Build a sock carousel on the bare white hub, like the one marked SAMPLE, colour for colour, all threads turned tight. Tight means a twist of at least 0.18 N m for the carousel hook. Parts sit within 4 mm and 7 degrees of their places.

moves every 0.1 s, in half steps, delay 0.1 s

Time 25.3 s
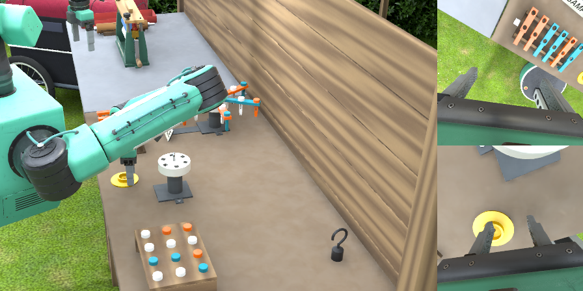C529 R437754645500600498510498401058e494652588 L385686754499600500560501420110e300633716

R462500549
R471520537e471516545
R489534514e486518526
R498532500e497522512
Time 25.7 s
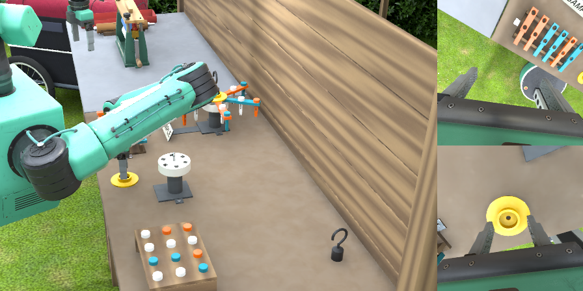C529 R431756653500600498511498401058e489654596 L385686754499600500560500420110e300633716

R499522496
R500510498
hold
hold
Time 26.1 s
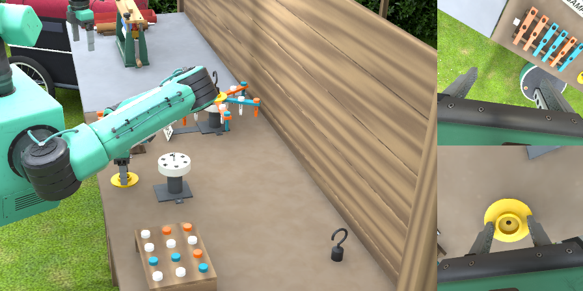C529 R431760653500600498511498401058e488657598 L385685754499600500560501420110e300633716

hold
R499498496500500500460
R499498496500500500460
R500500498500500500460
R500500498
hold
